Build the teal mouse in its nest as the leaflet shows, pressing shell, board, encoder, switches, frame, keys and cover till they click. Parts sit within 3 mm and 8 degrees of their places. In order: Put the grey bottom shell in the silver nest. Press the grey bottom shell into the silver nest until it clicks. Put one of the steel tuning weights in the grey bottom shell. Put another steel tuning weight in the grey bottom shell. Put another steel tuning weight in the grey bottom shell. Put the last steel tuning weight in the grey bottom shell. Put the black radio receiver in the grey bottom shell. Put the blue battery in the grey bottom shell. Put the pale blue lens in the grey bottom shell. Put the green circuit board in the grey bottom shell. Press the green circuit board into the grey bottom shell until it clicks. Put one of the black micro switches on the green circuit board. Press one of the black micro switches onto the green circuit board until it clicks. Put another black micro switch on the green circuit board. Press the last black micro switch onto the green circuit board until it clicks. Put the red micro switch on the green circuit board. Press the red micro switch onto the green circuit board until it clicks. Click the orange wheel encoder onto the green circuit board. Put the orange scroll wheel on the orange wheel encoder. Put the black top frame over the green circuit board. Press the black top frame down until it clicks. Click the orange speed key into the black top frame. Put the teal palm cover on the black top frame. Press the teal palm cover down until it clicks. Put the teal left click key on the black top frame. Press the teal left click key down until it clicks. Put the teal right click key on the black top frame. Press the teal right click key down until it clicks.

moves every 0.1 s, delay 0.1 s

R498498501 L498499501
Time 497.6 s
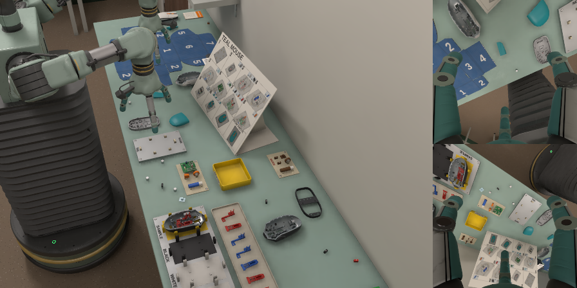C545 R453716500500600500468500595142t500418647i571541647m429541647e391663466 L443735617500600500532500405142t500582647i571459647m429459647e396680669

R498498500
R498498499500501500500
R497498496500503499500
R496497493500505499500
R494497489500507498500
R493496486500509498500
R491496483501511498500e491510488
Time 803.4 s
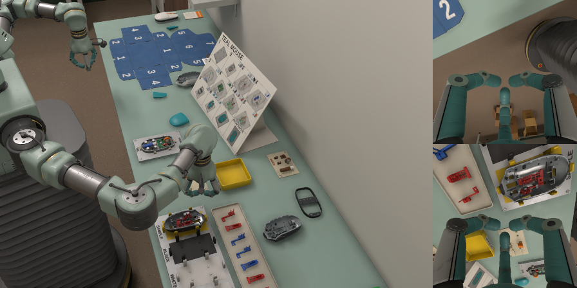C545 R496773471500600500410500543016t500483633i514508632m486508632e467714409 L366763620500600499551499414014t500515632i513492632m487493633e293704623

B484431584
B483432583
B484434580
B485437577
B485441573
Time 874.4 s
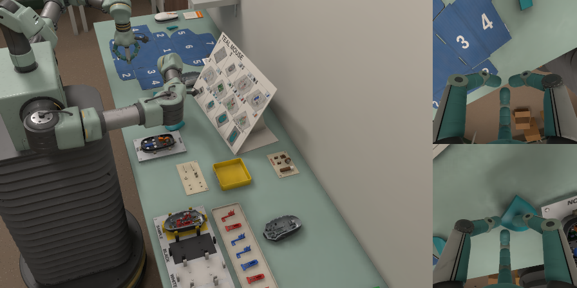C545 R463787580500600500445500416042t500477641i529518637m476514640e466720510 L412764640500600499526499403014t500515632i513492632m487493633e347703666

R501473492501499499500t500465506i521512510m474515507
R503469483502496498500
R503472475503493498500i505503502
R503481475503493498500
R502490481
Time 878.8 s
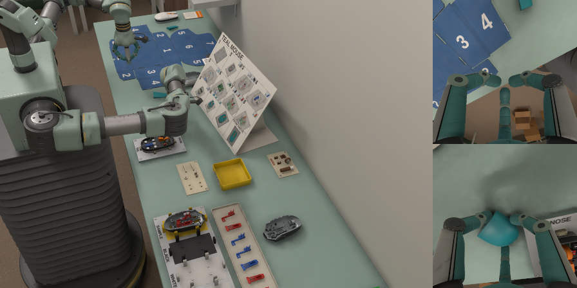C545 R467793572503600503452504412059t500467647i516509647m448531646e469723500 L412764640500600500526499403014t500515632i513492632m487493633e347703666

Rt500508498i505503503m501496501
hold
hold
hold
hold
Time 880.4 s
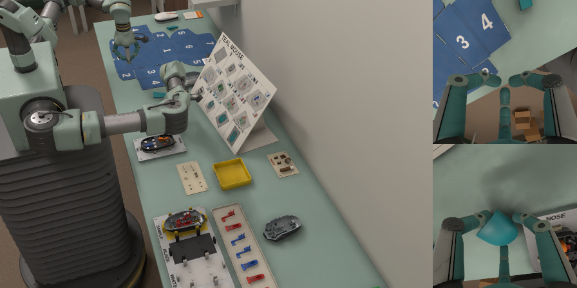C545 R467789572503600504453505412063t500466647i520512651m448529646e470721500 L412764640500600499526499403014t500515632i513492632m487493633e347703666

hold
Ri495497496
Rt500507499
Rt500509499
Rt500511498i495497497
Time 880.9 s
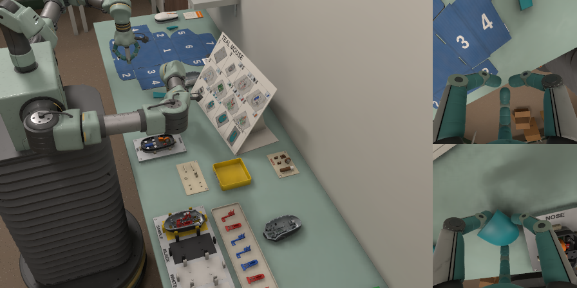C545 R467789572503600504453505412059t500468647i518510648m449530646e470720500 L412764640500600499526499403014t500515632i513492632m487493633e347703666

Rt500512497i493495496
Rt500512496i491493495
Rt500511495i490492494
hold
Rt500499500i499498500
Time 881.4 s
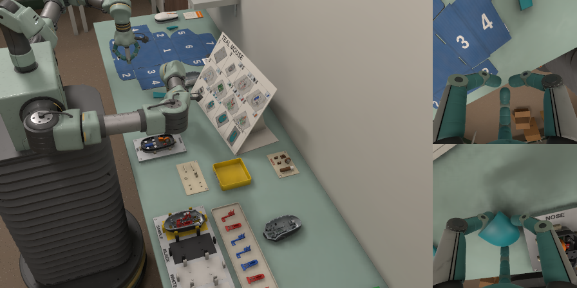C545 R467789572503600504453505412057t500471646i516511646m446531646e470720500 L412764640500600499526499403014t500515632i513492632m487493633e347703666

Rt500498500i499496500
Rt500498500i498494500
Rt500501500i495494499
Rt500505499i492495498
Rt500509498i490498496
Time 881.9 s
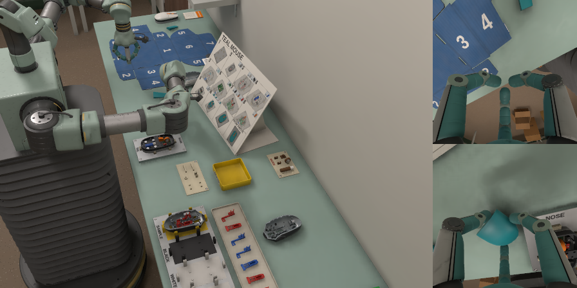C545 R467789572503600504453505412059t500465647i517506648m449528646e470720500 L412764640500600499526499403014t500515632i513492632m487493633e347703666

R499497499t500513497i488500495
R499493499
R499486498t500502500i499500499
R498478496500501500500t500501500i500498498
R494474489500504500500t500501499i500496497
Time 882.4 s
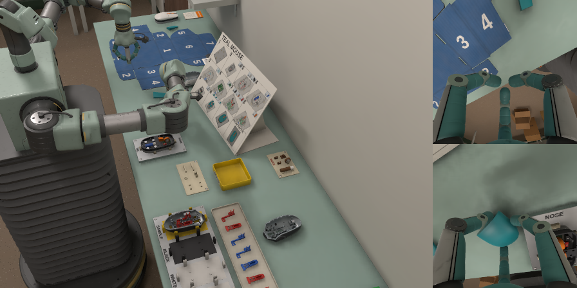C545 R467787572503600504453505412058t500470647i515511648m446529646e470719500 L412764640500600499526499403014t500515632i513492632m487493633e347703666

R488476479500509500500t500504498i497495496
R481482466501516500500t500506497i495496496e507499473
R473490452500523500500t500509496i493497497
R466495441500528500500t500511496i491498498
R462498434500530500500
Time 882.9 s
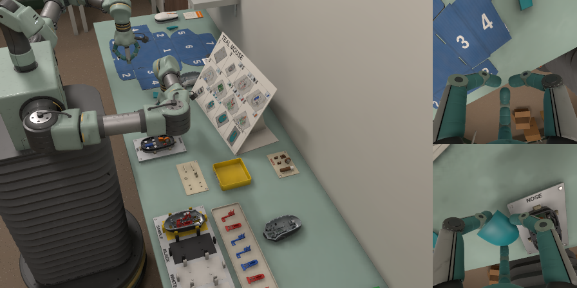C545 R462779563504600503440505420058t500468646i517508645m448529646e472716491 L412764640500600499526499403014t500515632i513492632m487493633e347702666

R463499437500529500500
R468499445500526500500
R476499458499520500500
R484500472499514500500
R491501484
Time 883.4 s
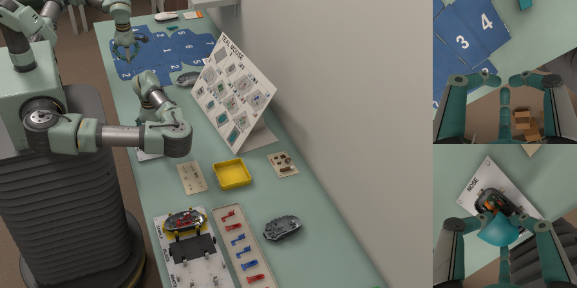C545 R448779538506600502413506450058t500470645i516510647m446530646e474721473 L412764640500600499526499403014t500515632i513492632m487493633e347702666

R495503492
R498504496
hold
hold
hold
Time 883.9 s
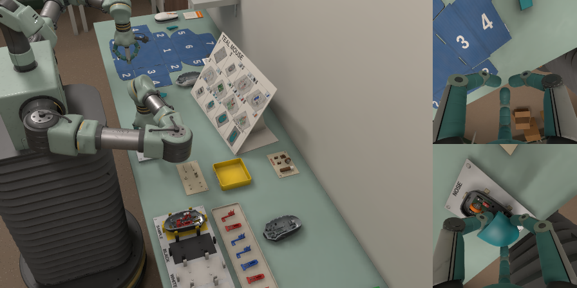C545 R446780536506600501411505454058t500470645i516510647m446530646e474722472 L412764640500600499526499403014t500515632i513492632m487493633e347702666

hold
R500500499500499500500
R501502500500497501500
R502504500500495501500
R501506500
R500506499
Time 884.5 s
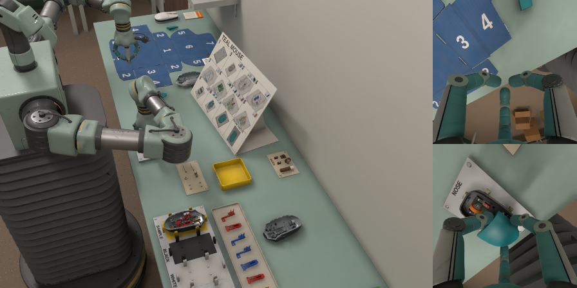C545 R447782536505600501413504451058t500470645i516510647m446530646e473722472 L412764640500600499526499403014t500515632i513492632m487493633e347702666

R500507499
R500506499
R500505499
R499503499
R499502499
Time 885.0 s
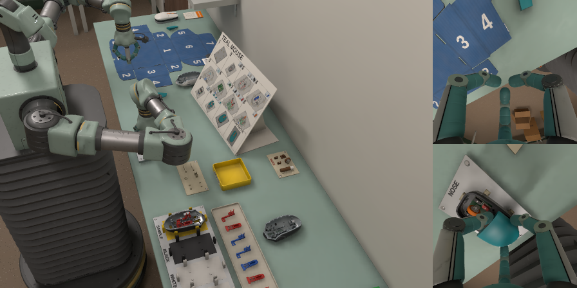C545 R447784536505600501413504450058t500470645i516510647m446530646e473724471 L412764640500600499526499403014t500515632i513492632m487493633e347702666

R499502499
hold
R499501499t500500501i499498500
R499501499t500500503i499497500
Rt500500503i498496499
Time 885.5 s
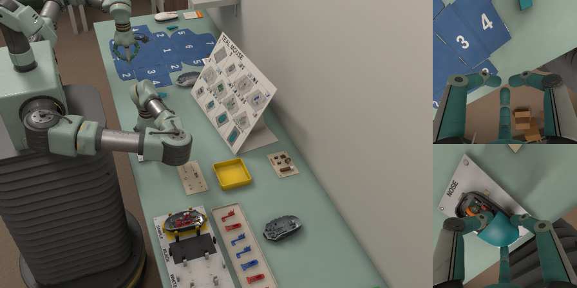C545 R447785536505600501413505450058t500469647i517510647m447529646e473725471 L412764640500600499526499403014t500515632i513492632m487493633e347702666

Ri496495498
Rt500501501i493494497
R500499499500500500500t500502499i492494496
Rt500503498i490494495
R500499499500500501500
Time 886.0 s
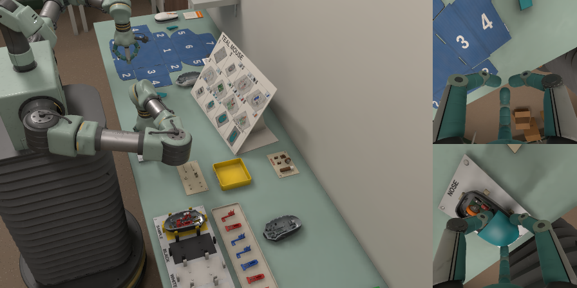C545 R447785536505600501413505450058t500468648i516508647m447529646e473724472 L412764640500600499526499403014t500515632i513492632m487493633e347702666

R500499499t500502498i498501499
Rt500504497i497501499
Rt500506497
Rt500507497i494500498
Rt500507498i493499497
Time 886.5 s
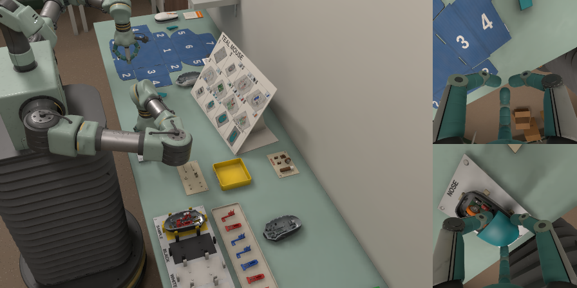C545 R447785536504600501413505450058t500469646i517510647m447530646e473725471 L412764640500600499526499403014t500515632i513492632m487493633e347702666

R500500499t500507500i492497497
hold
R499501499
Rt500499500i499498499
Ri498496499
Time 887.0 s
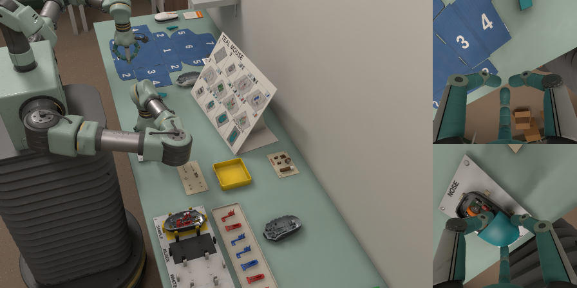C545 R447785536505600501413505450058t500470647i516511647m446530646e473725471 L412764640500600499526499403014t500515632i513492632m487493633e347702666

Ri497494498
Rt500500499i495494497
Rt500502499i492494497
Rt500503499i491495496
Rt500505500i489496496
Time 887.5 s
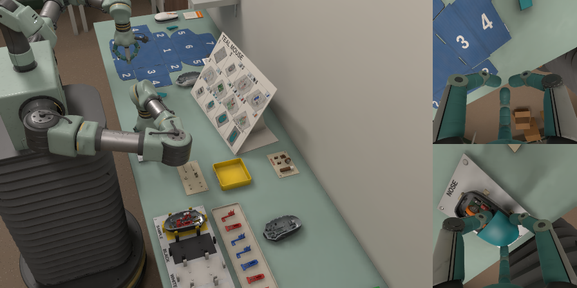C545 R447785536505600501413505450058t500468646i517508647m447529646e473725471 L412764640500600499526499403014t500515632i513492632m487493633e347702666

hold
Rt500490500i510505500m492505500
Rt500483499i514506499m488507500
Rt500477497i512505497m487508498
Rt500491499i507504500m495503500
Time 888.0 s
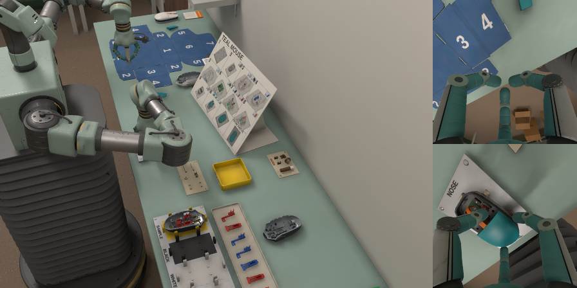C545 R447785536505600501413505450084t500453646i526513646m437535646e473725471 L412764640500600499526499403014t500515632i513492632m487493633e347702666

Rt500504501i500502501m502500501
Rt500510502i497500502m505498501
hold
hold
Ri499500500m501500500
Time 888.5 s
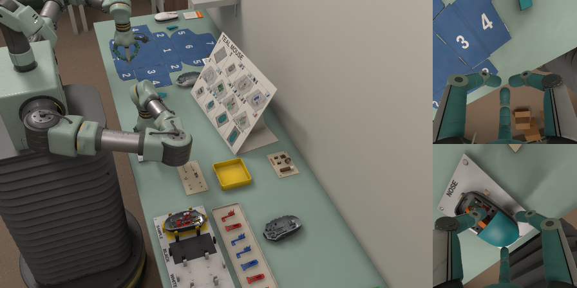C545 R447785536504600501413505450078t500458647i525514647m440534646e473725471 L412764640500600499526499403014t500515632i513492632m487493633e347702666

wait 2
R499495499
R499490499
R500487499
R500486500
R498485504499500501500
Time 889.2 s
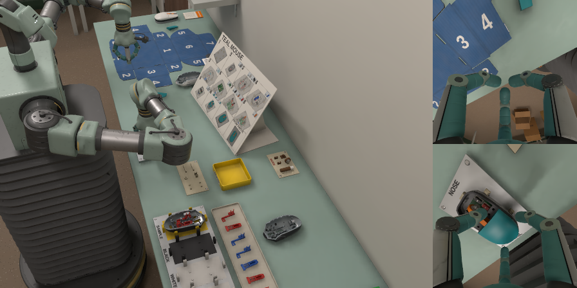C545 R447783536504600501413504450077t500458647i525514647m440534646e473724471 L412764640500600499526499403014t500515632i513492632m487493633e347702666

R496486508499499503500
R494490512499499504500
R494494513499500504500
hold
R497498504
